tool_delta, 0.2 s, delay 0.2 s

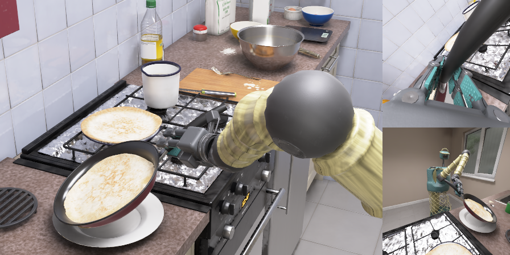R -39 704 1324, -57 32 75, 63 76 16, 22. Camera 904, 0 45 89, 100 -1 0

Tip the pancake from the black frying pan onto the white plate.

R499481504497499495478
